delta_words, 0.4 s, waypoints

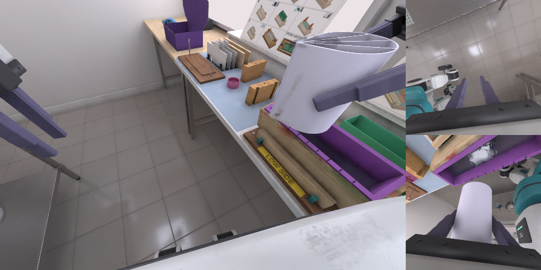R 192 131 223, -75 65 14, -19 -1 -98, 90. L -316 236 178, 0 100 0, -23 0 97, 40. Base. Head -13 50. Camera 378, 0 77 64, 100 0 0

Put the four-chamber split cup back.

R right 1 up 1 near 1 tipaway 0 close 10 L up 1 near 1 tipaway 0 B408500500 E501499
